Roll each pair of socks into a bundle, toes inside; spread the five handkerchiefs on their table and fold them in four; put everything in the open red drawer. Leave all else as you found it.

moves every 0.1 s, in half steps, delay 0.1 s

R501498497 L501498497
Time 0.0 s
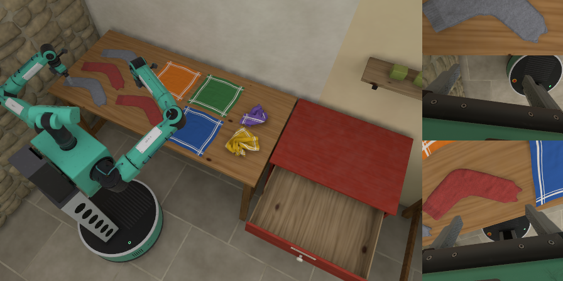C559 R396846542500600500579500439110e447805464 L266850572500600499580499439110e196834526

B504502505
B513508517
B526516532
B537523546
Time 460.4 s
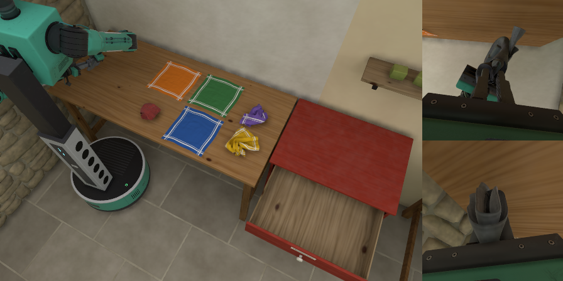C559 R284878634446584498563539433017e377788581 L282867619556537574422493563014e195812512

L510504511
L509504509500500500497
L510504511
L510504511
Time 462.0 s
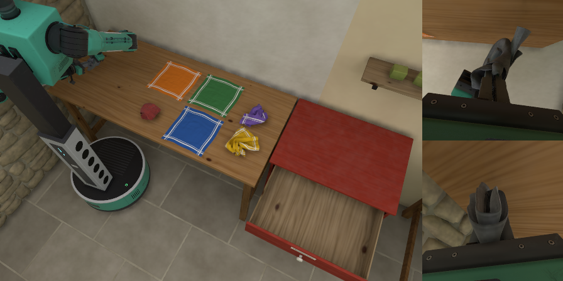C559 R284878634447584498563539433018e377788581 L286870624556537574422492562004e199816518

hold
hold
L502498499500502500490
hold
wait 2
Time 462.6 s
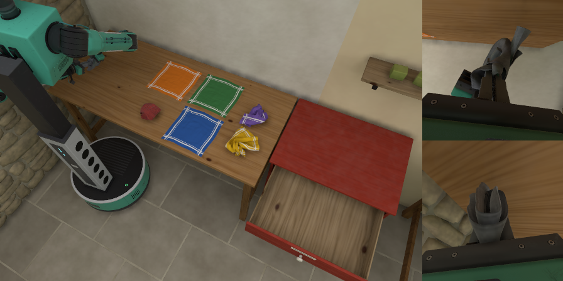C559 R284878634446584498563539433018e377788581 L286870624556537574423492563004e198816519

R498496496501500502514
hold
hold
L502500499
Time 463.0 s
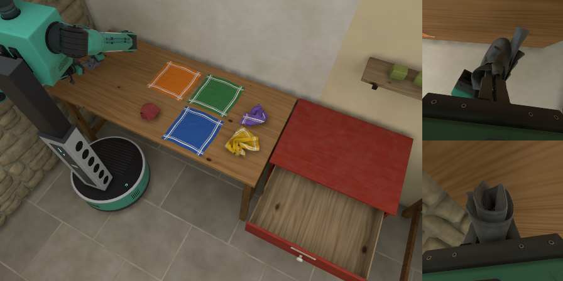C559 R284877634446584499563539433032e377789581 L286870624556537574423493563004e198816519

R499498498500500500516
hold
hold
hold
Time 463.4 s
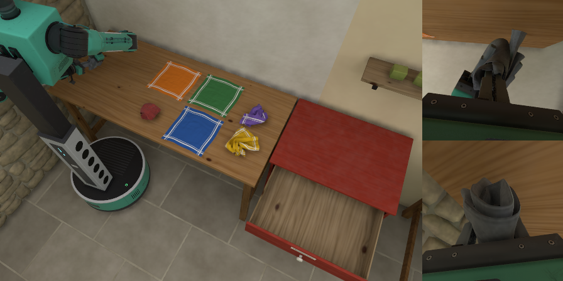C559 R284877634446584499563539433048e377789581 L286870625556537574423493563004e198816519

R501498497502500499516
hold
hold
hold
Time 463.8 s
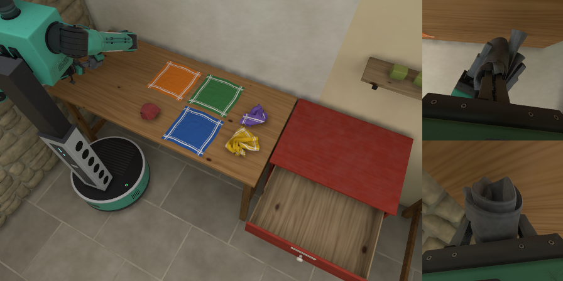C559 R284877634446584499563540433064e377788581 L286870625556537574423493563004e198816519

R501498497500500500516
hold
hold
hold
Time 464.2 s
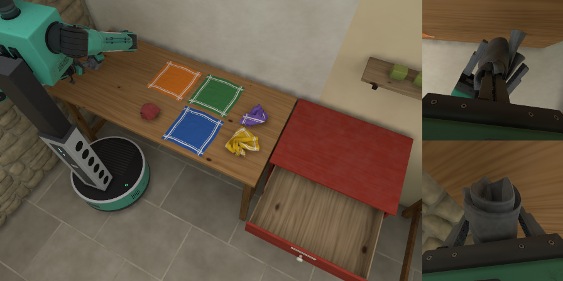C559 R284877634446584499563539433080e377788581 L286870625556537574423493563004e198816519

R504492498500500500503
R511480499
R521466501500500500504
R530452502
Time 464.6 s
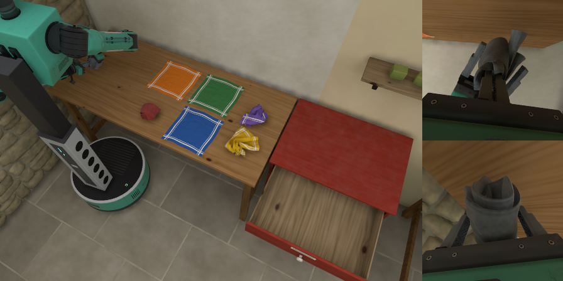C559 R285875634446584499563539433083e378787581 L286870625556537574423493563004e198816519

R534444501500500500503
R536448495
R532456493505502504500
R525464492511506512500
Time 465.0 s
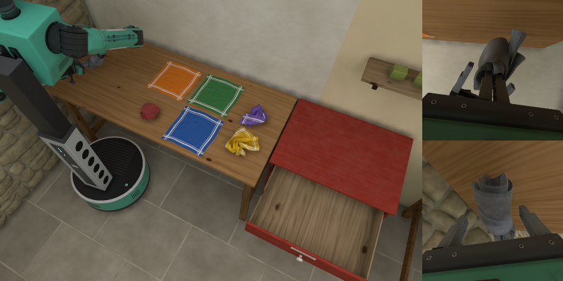C559 R292865634446584499563539433090e388781582 L286870625556537574423493563004e198816519

R521468489515508517500
R522470486518508518500e554498461
R524470485518510518500
R525472487518510518500
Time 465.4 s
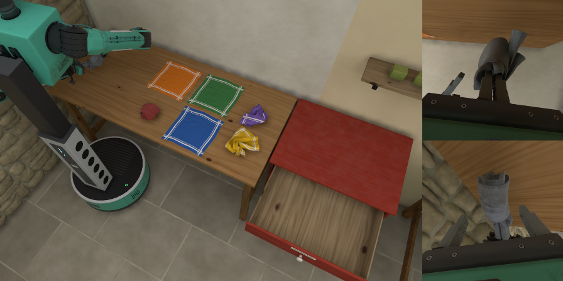C559 R297858632438578511555553435090e400780575 L286870625556537574423493563004e198816519

R522474486518508518500
R523474484518508518500
R522476482518510518500
R524478481518510518500
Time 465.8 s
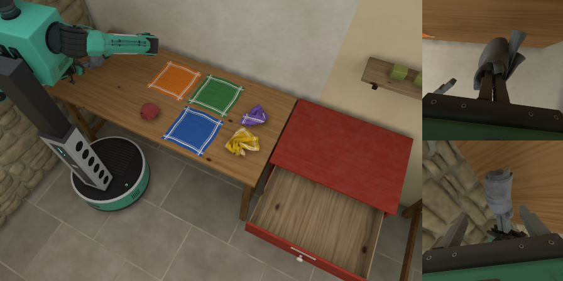C559 R302853630431568524544566439090e410781564 L287870625556537574423493563004e198816519

R524480477518508518500
R523482475518508518500
R522484473516508519500
R521488471516510519500
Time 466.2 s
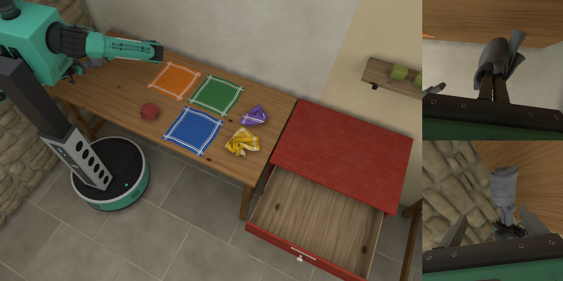C559 R308848625424552538529580448090e417783552 L287870625556537574423492563004e198816519

R517492476514508513500
R508496485507504505500
hold
R496498502
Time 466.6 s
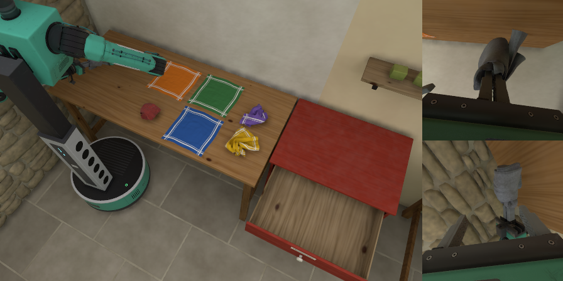C559 R312846620422541547518587454090e419790537 L287870624556537574423492563004e198816520

hold
hold
hold
R497498495
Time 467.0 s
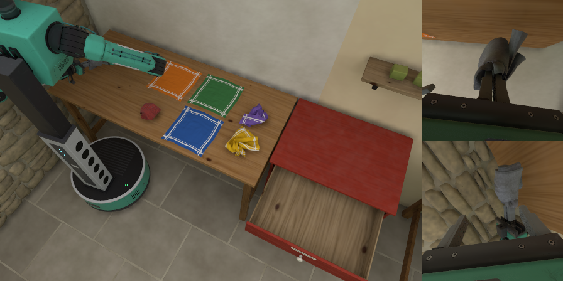C559 R312846621422541547518587454090e419790537 L287870625556538574423493563004e198816520

hold
hold
hold
L502486499494496488500
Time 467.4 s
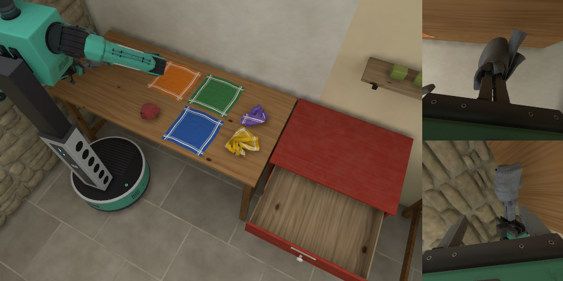C559 R312846621422541547518587454090e419789537 L287870625556537574423492563004e198816520

L504472498488492477500
L504468498486490473500
L504470498485490472500
L505470497485490472500
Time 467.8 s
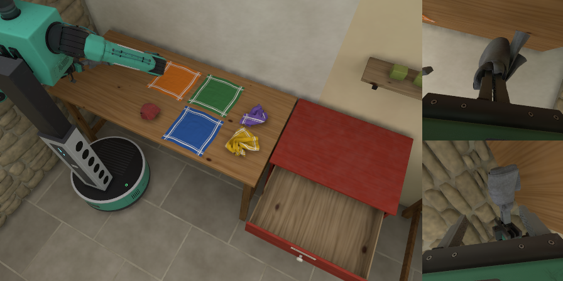C559 R312846621422541547518587454090e419789537 L287865625558535574420508559004e197815519

L504470498486490473500
L504468498486490473500
L504468498485492472500
L504468498485492472500
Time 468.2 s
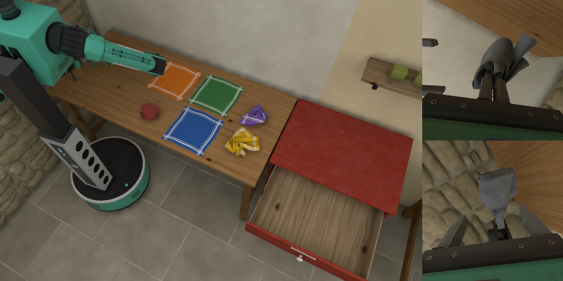C559 R312846621422541547518587454090e419789537 L289858625559531575420533549004e197815517

L502472499483490471500
L502482499466482452500
L501494497450476433500
L499498498444474425500
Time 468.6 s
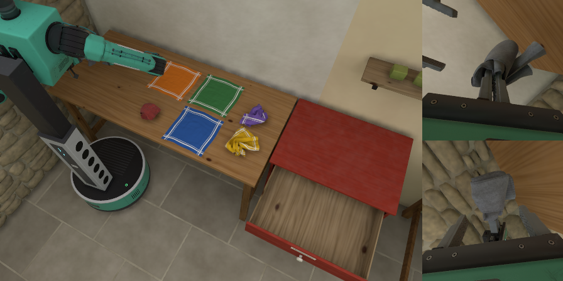C559 R312846621422541547518587454090e419789537 L289853625560528575431566530004e198815515

L499500498441474425500
L499500498440472423500
L499500498440472423500
L499498498441474425500e515502490
